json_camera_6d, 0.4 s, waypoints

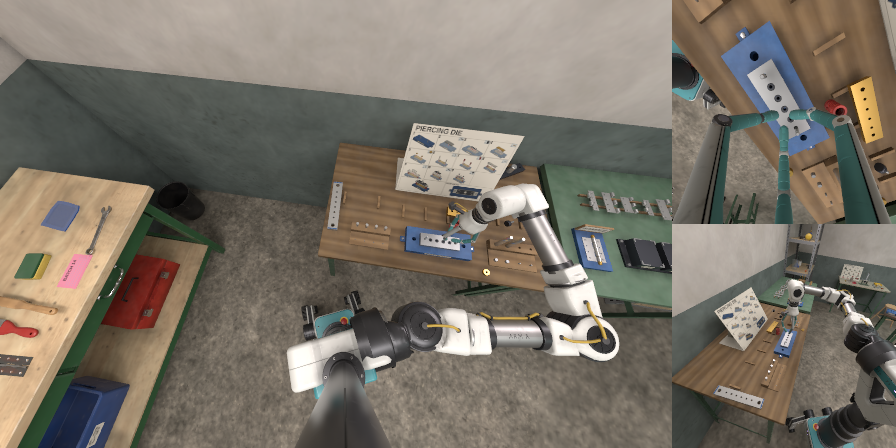R 445 51 877, 0 38 93, 94 -33 13, 19, tips 0 -16 200, 14 8 200, -14 8 200. Base. Camera 938, -1 -38 -93
{"arm": {"position": [0.445, 0.051, 0.877], "rotation": [-0.352, -0.867, 0.352, 0.936, -0.326, 0.133], "gripper": 0.019, "thumb": [0.000, -0.016, 0.200], "index": [0.014, 0.008, 0.200], "middle": [-0.014, 0.008, 0.200]}, "base": [0.000, 0.000, 0.000]}

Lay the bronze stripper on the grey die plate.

{"arm": {"position": [0.444, 0.051, 0.876], "rotation": [-0.353, -0.866, 0.354, 0.936, -0.327, 0.133], "gripper": 0.019, "thumb": [0.000, -0.015, 0.200], "index": [0.014, 0.008, 0.200], "middle": [-0.013, 0.008, 0.200]}, "base": [-0.003, -0.002, 0.000]}
